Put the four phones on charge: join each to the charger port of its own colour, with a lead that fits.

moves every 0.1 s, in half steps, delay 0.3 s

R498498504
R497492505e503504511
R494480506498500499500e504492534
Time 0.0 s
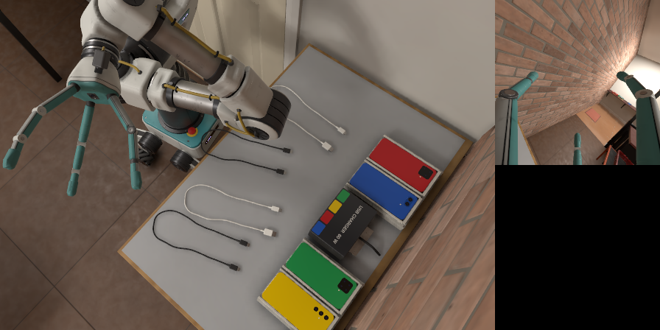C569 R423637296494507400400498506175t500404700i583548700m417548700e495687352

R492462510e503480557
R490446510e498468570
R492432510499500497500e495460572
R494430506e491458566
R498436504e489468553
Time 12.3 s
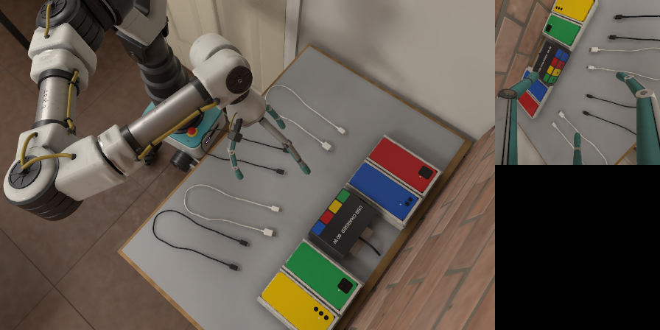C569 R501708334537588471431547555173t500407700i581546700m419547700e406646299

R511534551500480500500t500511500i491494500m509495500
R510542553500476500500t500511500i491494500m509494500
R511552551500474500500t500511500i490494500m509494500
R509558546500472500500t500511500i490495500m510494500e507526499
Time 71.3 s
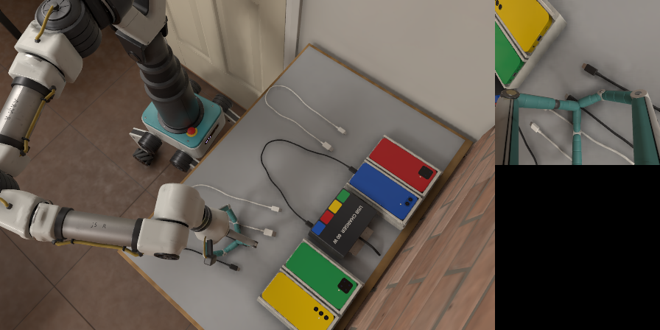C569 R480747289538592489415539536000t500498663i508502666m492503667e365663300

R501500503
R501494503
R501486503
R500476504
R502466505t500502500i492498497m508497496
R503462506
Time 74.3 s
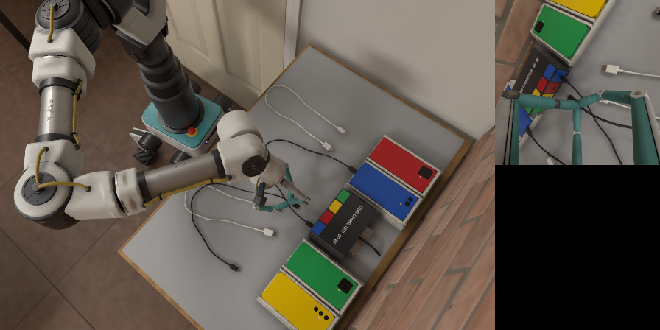C569 R515736311541586471430550551000t500497665i508502666m493503668e402659297

R530512512
hold
hold
hold
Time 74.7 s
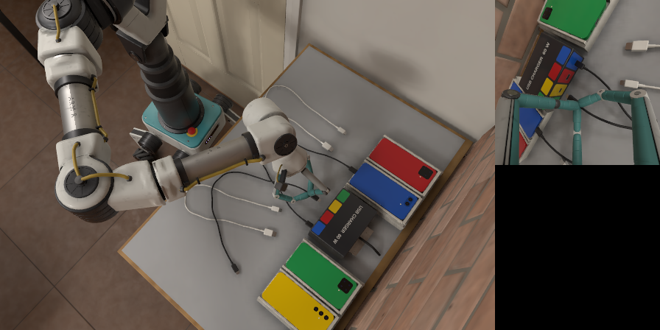C569 R525738316541585466434553553000t500497665i508502666m493503668e418660300

hold
hold
hold
hold
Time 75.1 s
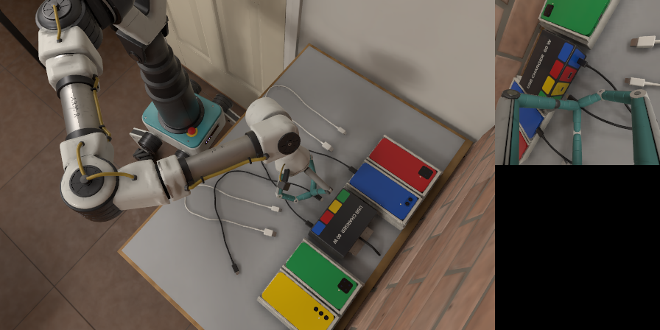C569 R527739317541585466434553553000t500497665i508502666m493503668e420661301

hold
R500502513504496505500
R503506524509492509500
R505516532512486516500
R506524535515484519500
R504528530512488516500
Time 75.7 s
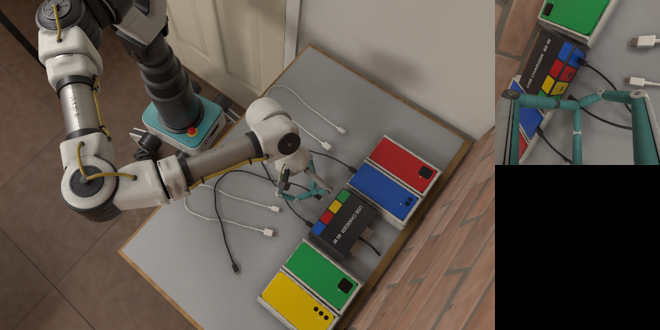C569 R527740317541585466434553553000t500497665i508502666m493503668e420661301

R501526523508492511500
R500516516
hold
hold
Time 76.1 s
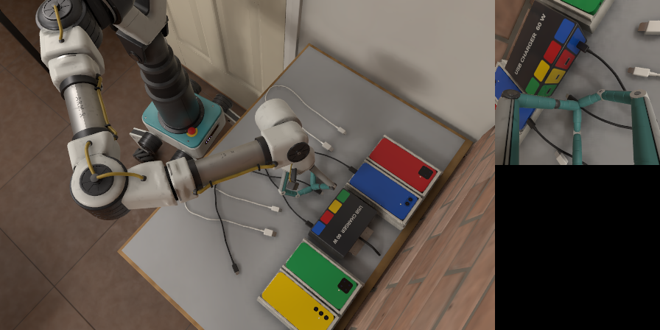C569 R528744323534591476425542551000t500497665i508502666m493503668e423662302

hold
R499498502i492497496
Rt500498500i496499498m504498496
Rt500490502i503503500m497502498
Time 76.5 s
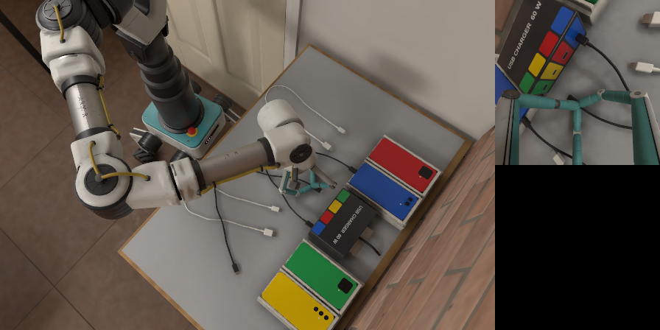C569 R528746324533592478424540551000t500498665i507503667m493503668e424663303

Rt500485503i508506501m492506500
Rt500487503i509506501m491506501
Rt500494501i506504501
Rm498501500
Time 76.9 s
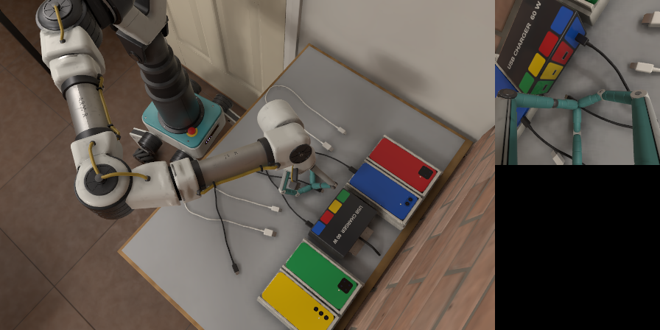C569 R528746324533592478424540551006t500491666i508504666m492504666e424663302

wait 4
R498486504499498497500
R497474505497498496500
R492456507497496494500e483478493
R487446511495496493500
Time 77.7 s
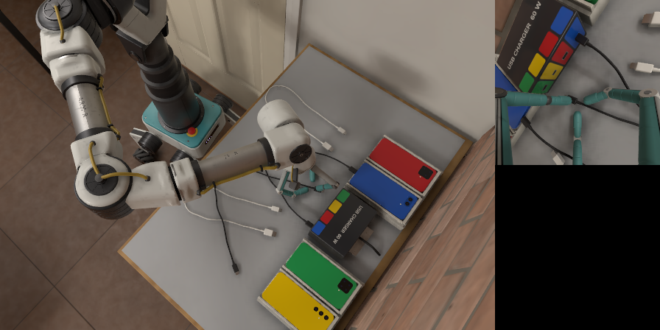C569 R528746324533592478424540551024t500482667i516509668m484509667e424663302

R484446512495496493500
R484454512495496493500
R489470508
R494484506
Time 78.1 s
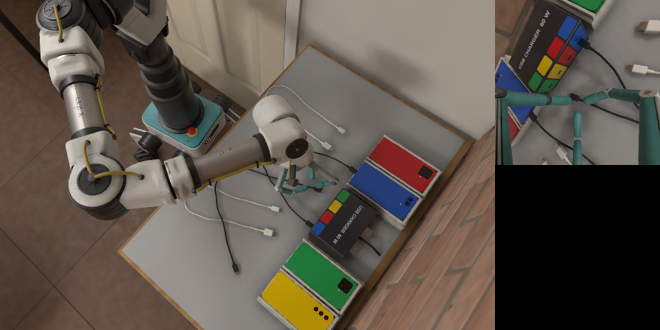C569 R527741324536590477424543549024t500482667i516509668m484509667e422661302

R497492505
hold
hold
hold
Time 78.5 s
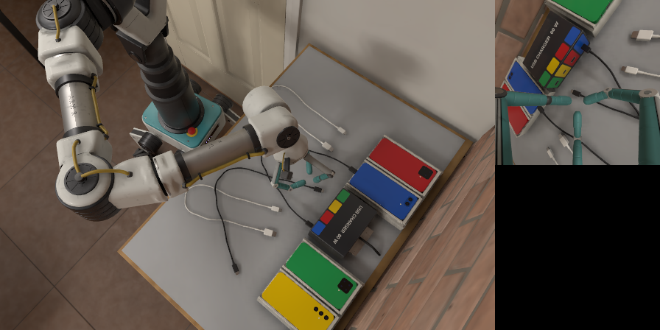C569 R525735325540588475425547546024t500482667i516509668m484509667e419658301

hold
R504510497500492500500
R507520495500482500500
R512532491500472500500
R513536489498466499500
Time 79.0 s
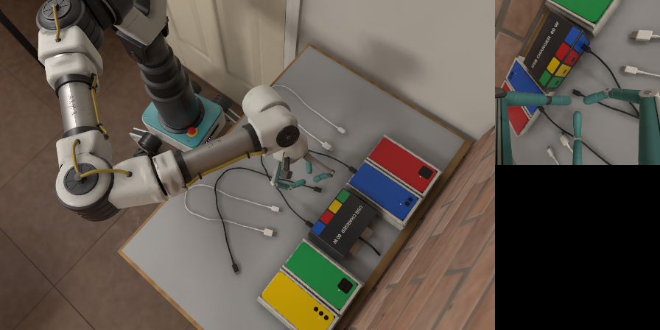C569 R525735326540588475425547546024t500482667i516509668m484509667e419658301

R512538491498470499500
R510538494500478500500
R508532498
R505524498
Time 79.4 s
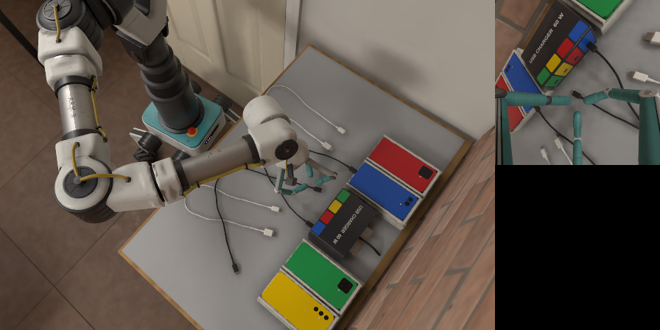C569 R527739324542589481419546537024t500482667i516509668m484509667e417661300

R502514501
hold
hold
hold
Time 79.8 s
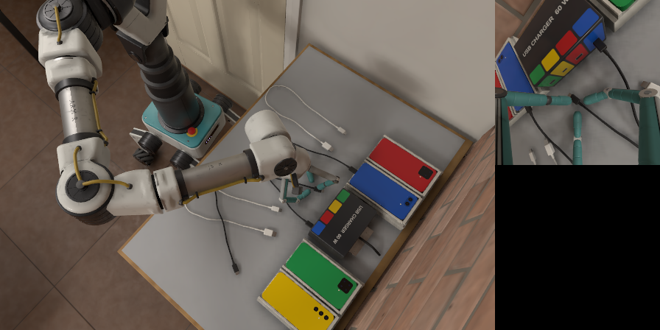C569 R529745324544589485416546529024t500482667i516509668m484509667e417664300

R501500503t500505500i496498500m504498500
R501502503
Rt500505500i496498500m504498500
Rt500505500i496498500m504498500
Rt500505500i496498501m504498501
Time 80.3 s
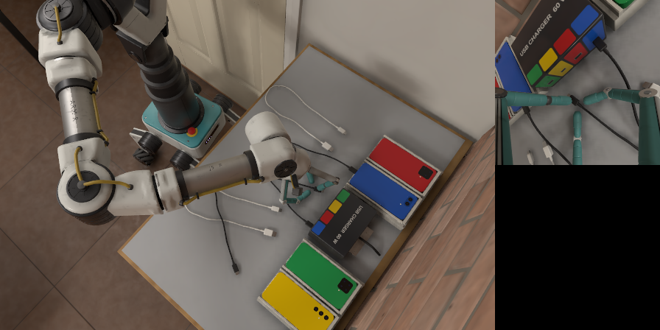C569 R529746323544589485416546529022t500483667i515509667m485508667e417664300

R499500502t500505500i496498501m504498501
R499502502t500505500i496498501m504498501
R499506502t500505500i496498500m504498500
R499510502t500501499i498499499m502499499
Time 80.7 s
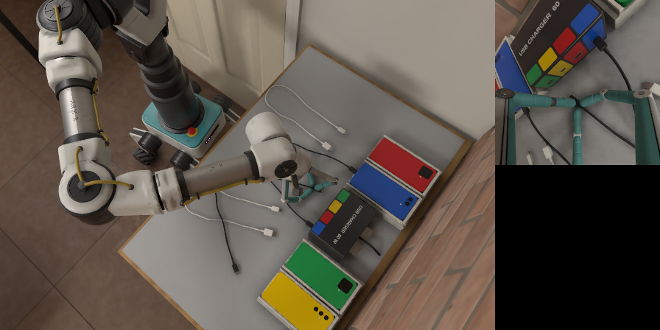C569 R529746323544589485416546529008t500490667i510505667m491505667e417664300

R501514503t500504497i494497496m506497496
Rt500507494i490495493m510495493
Rt500508495i489495493m511495493
hold
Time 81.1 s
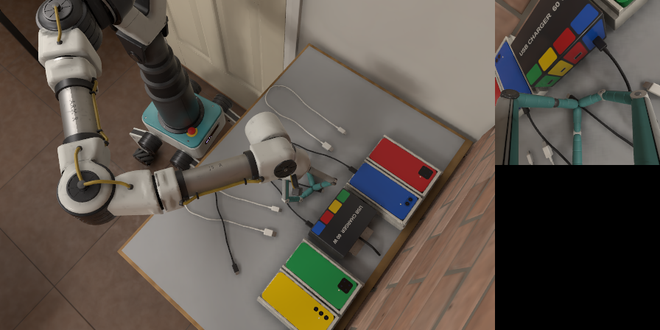C569 R529746323544588485416547529003t500494668i508504668m492504668e417665300

hold
hold
R502504501
R502498501
R502492501
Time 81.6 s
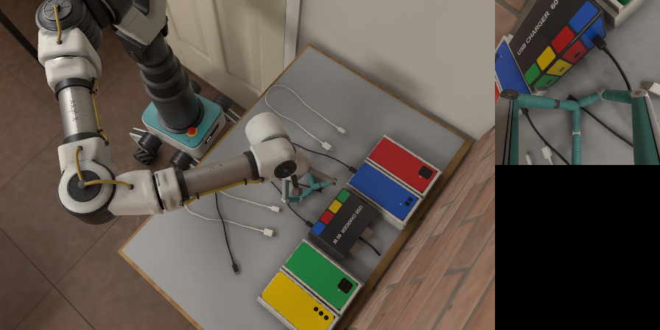C569 R529747324544589485416546529000t500497664i508502666m492502666e417665300

R501486503
R499474502499500497500
R497466501499502497500e492482498
R497464494498514499500
R496466491500528500500
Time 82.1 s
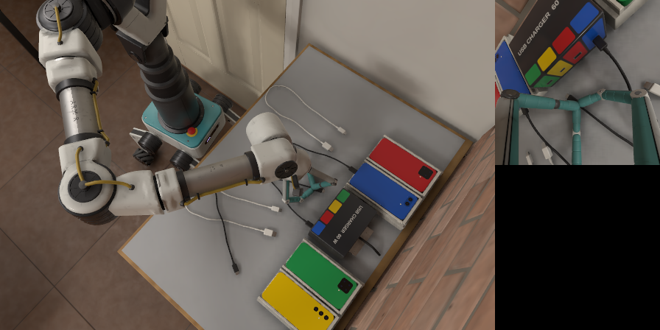C569 R529747323543589485416546529000t500497664i508502666m492502666e417665300

R495474488501538503500
R497478485501542503500
R495488479501542503500
R495494479499540502500
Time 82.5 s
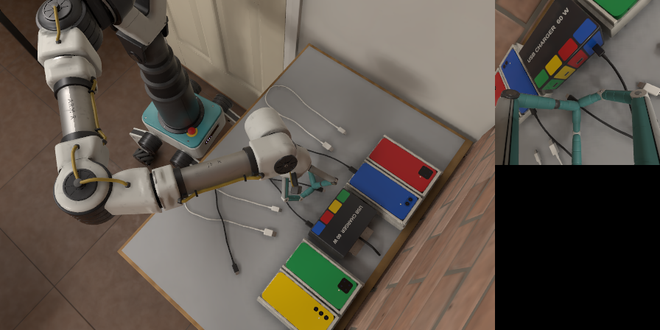C569 R528741322543588482418547534000t500497664i508502666m492502666e417662300

R494498485499528502500
R497498494
hold
hold
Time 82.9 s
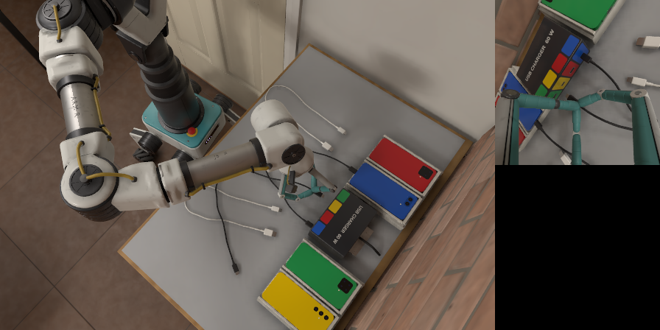C569 R528739319538589475426546550000t500497664i508502666m492502666e421660301

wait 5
R505500498499500497500
R510504494
R514508492497502496500
R514508492497502496500
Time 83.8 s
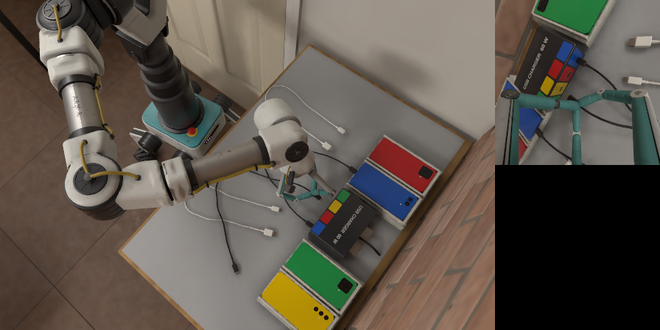C569 R527739317535589471431545557000t500497664i508502666m492502666e422660301

R514504492
R511500492499500497500
R511498492
R510498494
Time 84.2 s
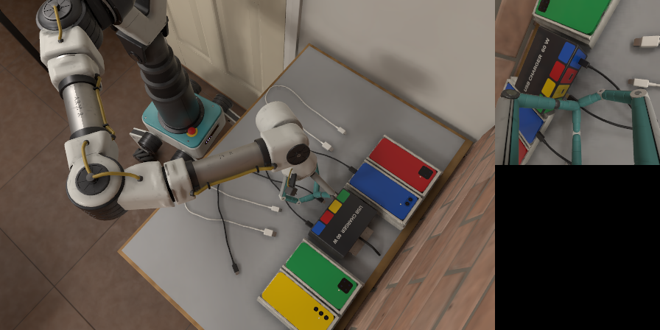C569 R528740316536588470432547557000t500497664i508502666m492502666e423661302

R510498494
R509496496
hold
Rt500504498
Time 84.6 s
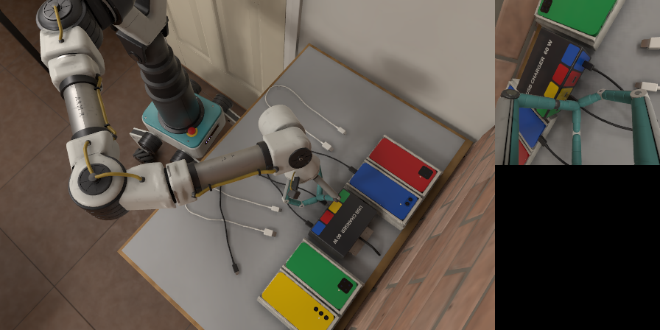C569 R531741314537588470433548557000t500498664i508502666m492502666e423661302

hold
hold
Ri489496494
hold
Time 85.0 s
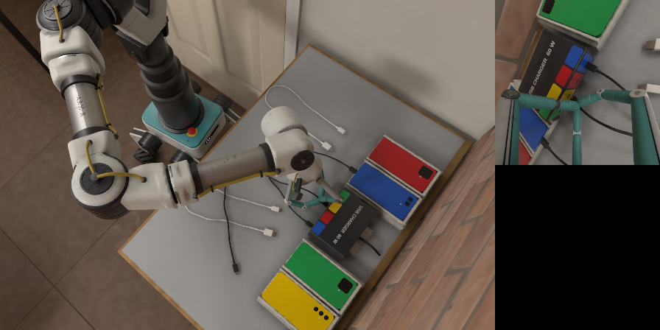C569 R532741313537588470433548557000t500498664i508502666m493503666e424662302

hold
R492498510500496500500
R487498520499492502500
R483500532501482503500
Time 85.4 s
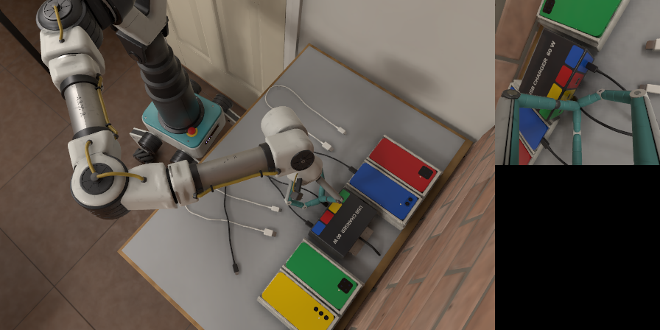C569 R532741313537588470433548557000t500498664i508502666m493503666e424662302

R485504540502472505500
R489510542503466506500
R491518541503466506500e489506496
R494522531503474504500
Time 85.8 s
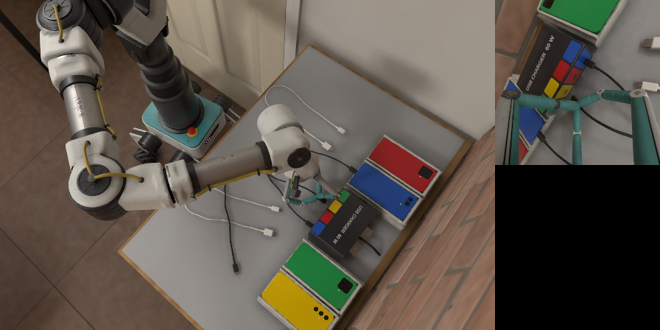C569 R530741316538588472429547553000t500498664i508501666m493503666e423662302

R494522524m511495494
R497516514
hold
hold
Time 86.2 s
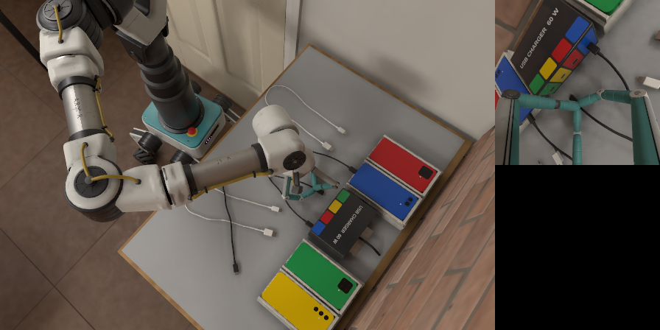C569 R529744322539590480420544540000t500498664i508502666m493503666e421662301

Rt500505498i489496495
hold
hold
Rt500503498i491497495m508495495
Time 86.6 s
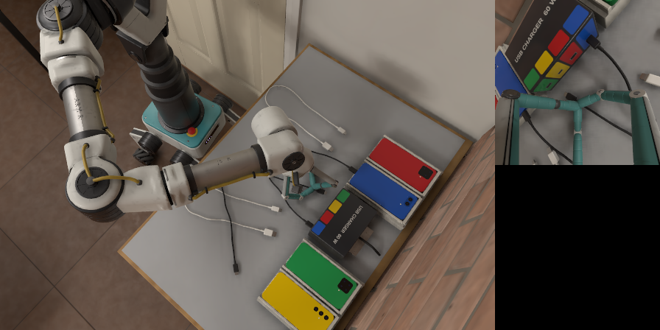C569 R529746323540590481419544539000t500498664i507501666m495503666e421663301

Rt500495500i498501498m500499498
Rt500487503i506506501m492504501
Rt500485503i509508501m490506501
hold
Rt500496501
hold
Ri501501501
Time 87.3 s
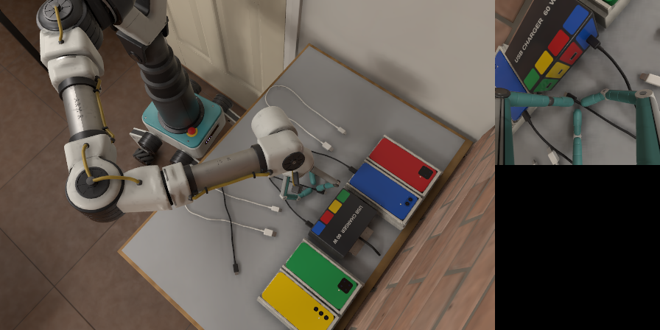C569 R529746323540590481419544539019t500484667i513508667m487508667e421663301

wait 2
R498492504i501501501
R496482503
R494468503499500497500
R490456506497500496500
R486452508498500495500i500499500
R485454510497500496500
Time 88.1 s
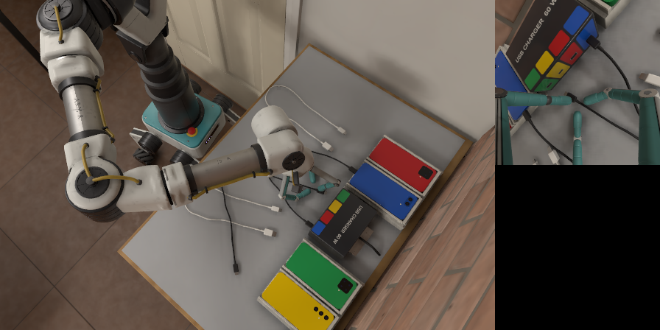C569 R529746323539590481419544539024t500482668i516509668m485509667e421663301

R488464509497500496500
R492478507
hold
hold
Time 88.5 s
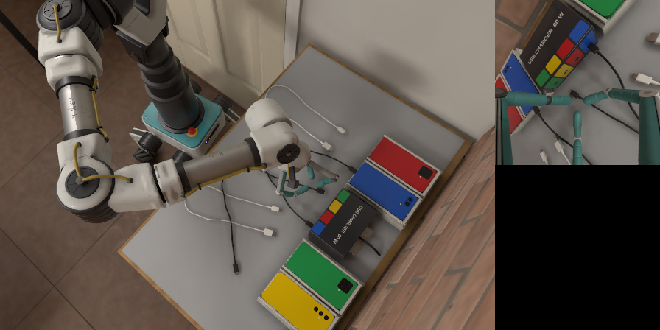C569 R527738324542589480420546539024t500482668i516509668m485509667e418660300

hold
hold
hold
hold
R508510498500494500500
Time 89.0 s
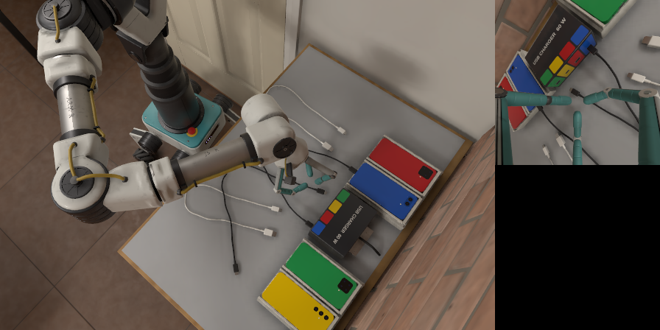C569 R526736324542588479421547538024t500482668i516509668m485509667e417660300

R515524492500488500500
R520540488500484500500
R520544488500484500500
R515540492
R511532497500494500500
R504520500
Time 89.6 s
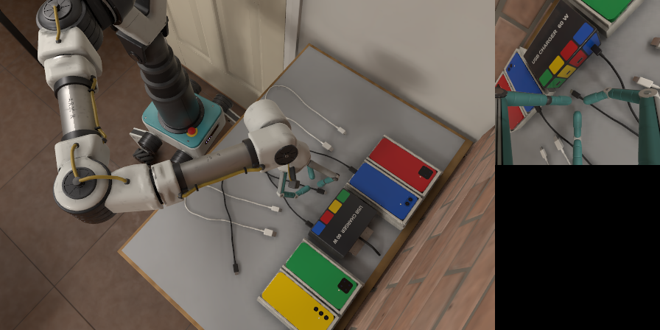C569 R528739323543588482419547534024t500482668i516509668m485509667e417661300

hold
hold
Ri500501500
hold
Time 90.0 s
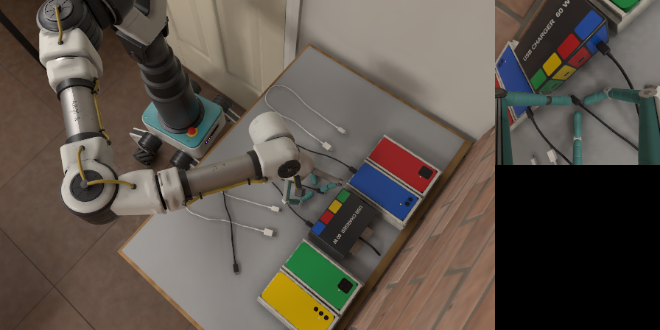C569 R531746322544588484417547531024t500482668i516509668m485509667e418664300

hold
R501500503t500505500i496498500m504498500e500496500
R501502503
R501502503t500505500i496498501m504498501
Rt500505500i496498501m504498501
Rt500505500i496498501m504498501
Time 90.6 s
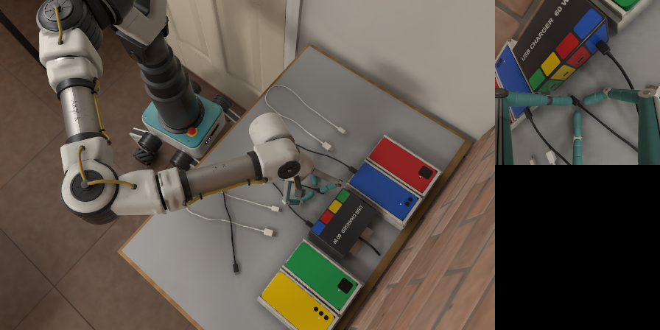C569 R531746322544588484417547531021t500483668i515508667m485508667e418664300

Rt500505500i495498500m504498500
R499504502t500505500i495498500m504498500
R499506502t500505500i499500500m501500500
R499510502t500502499i497499499m502499499
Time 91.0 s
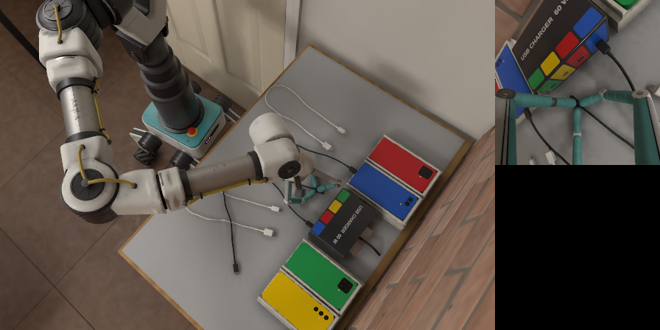C569 R531746322544588484417547531006t500491668i509504667m492504667e418664300

R499514502t500504496i493497496m506497496
Rt500508494i489495493m510494493
Ri489495493m511495493
hold
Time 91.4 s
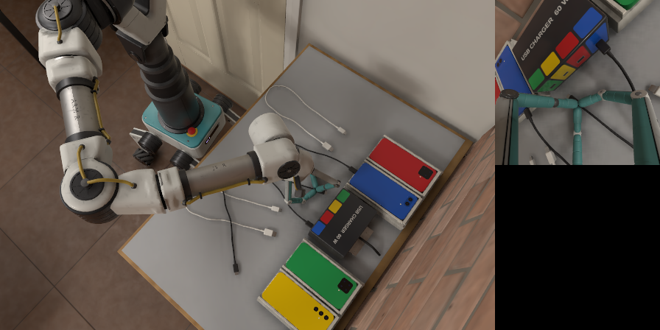C569 R531746322544588484417547531003t500494667i508504667m492504667e418664300

Rm511496495
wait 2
R502504501
R502498501
R502492501
R502486501
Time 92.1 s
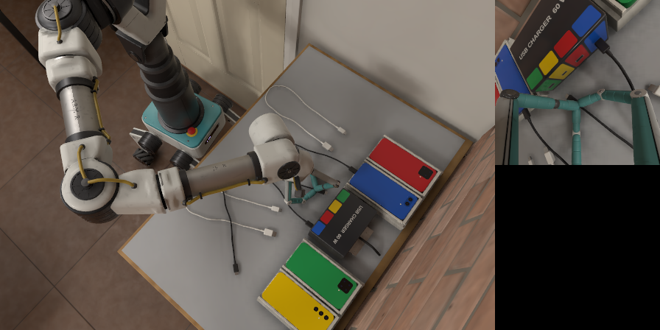C569 R530747322544589484417547531000t500497664i508502666m492502666e418664300

R499476502
R497466501500502500500
R495464497500514500500m511496494
R492466493500526500500
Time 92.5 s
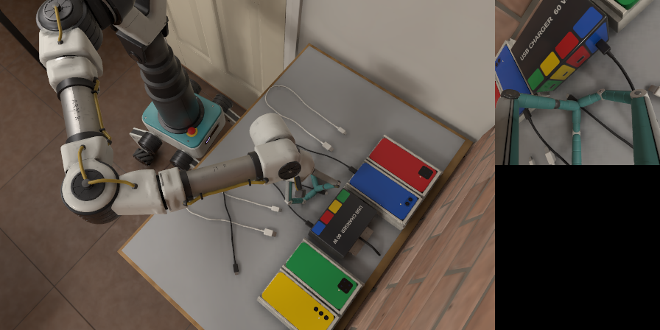C569 R531746322544589484417546531000t500497664i508502666m492502666e418664300

R491474491499536502500
R490478490501540503500
R487486486501540503500
R488494484501536503500
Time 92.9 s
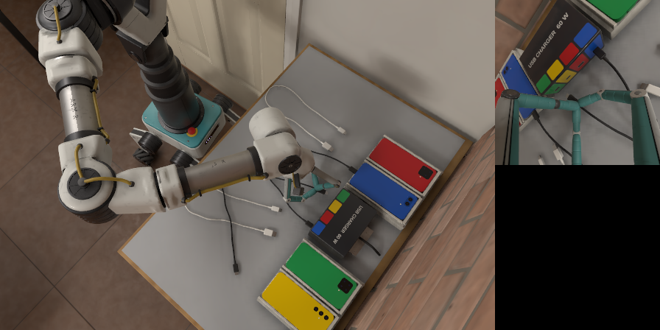C569 R530741321542589481420546538000t500497664i508502666m492502667e418662300

R490498490499524502500
R494498494
hold
R497498501500502500500
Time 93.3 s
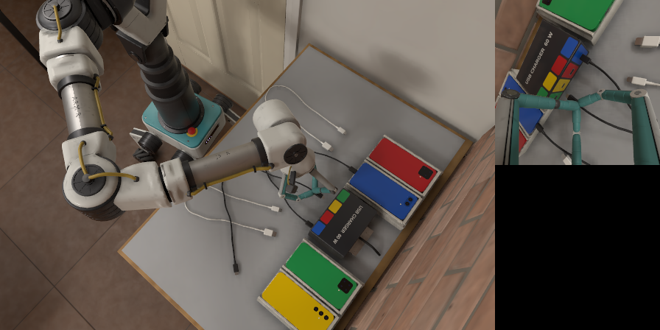C569 R528739318536589473429545554000t500497664i508502666m492502667e421661301

hold
hold
hold
hold
hold
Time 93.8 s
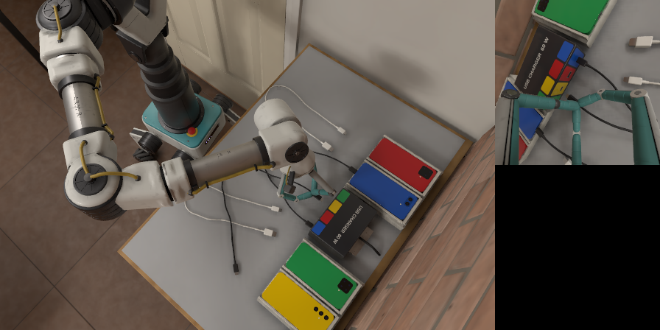C569 R527739317535589471431545557000t500497664i508502666m492502667e422660301

R505502498498500499500
R510504494497500496500
R514508492496500495500e504502502
R514508492496500495500
R513504493496500495500
R510502494
R506500497
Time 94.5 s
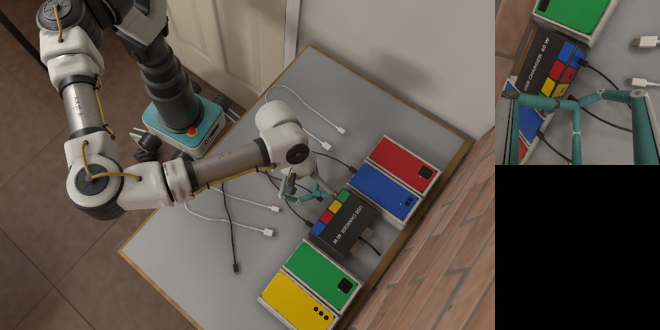C569 R528740316536589470432546556000t500497664i508502666m492502667e422661302

hold
hold
hold
hold
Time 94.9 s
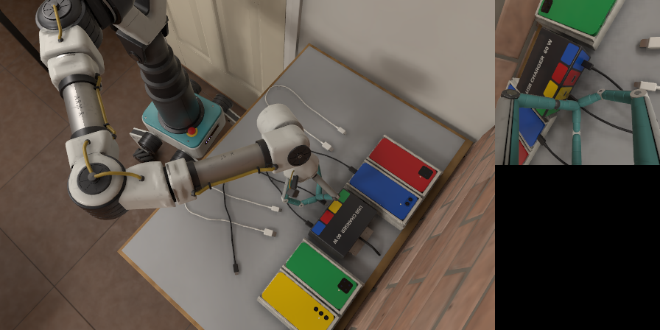C569 R530741314537587469433549556000t500497664i508502666m492502667e423661302

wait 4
R502496501
R504496497499500497500
R506498497
R506498494t500505498i488496495
R505498496498500499500i490495495m509495495
hold
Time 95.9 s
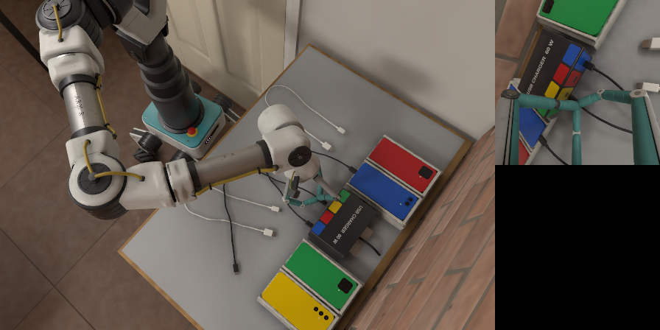C569 R531741314538587469433549555000t500497664i506503666m494503666e423661302

Rt500506497m510494494
Ri490495494
hold
Rt500504499i492496496m508495496
Rt500499502i498500500m501499500
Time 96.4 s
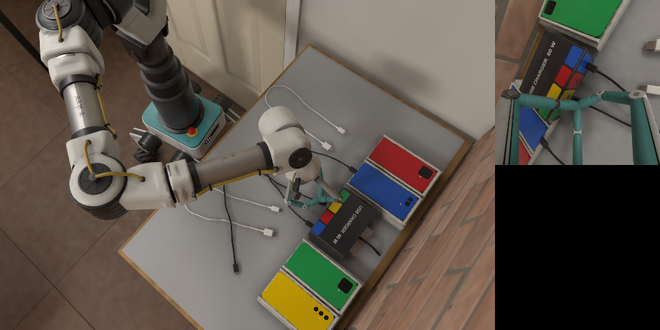C569 R532741313539587468433550555000t500497666i506503667m494503667e423661302

Rt500499501m501500500
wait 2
R494502503501498503500
R489508503504496505500
R485514503505496507500
R487518502507494508500
R491520504507494508500m503499499
R495520504507494508500
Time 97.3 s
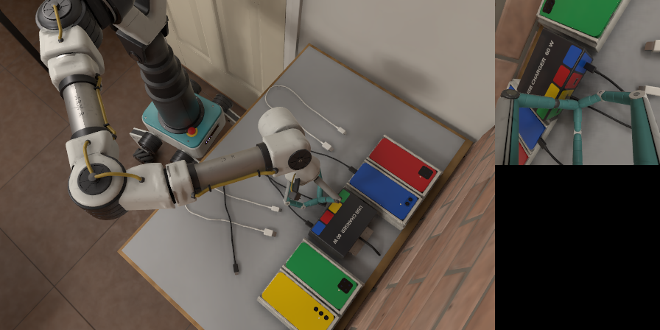C569 R531742313538588470432548555000t500496666i506503668m494504668e423661302

R494514511
R493506517m503499498
R492502523
R491500525t500503498i494497496m506496496
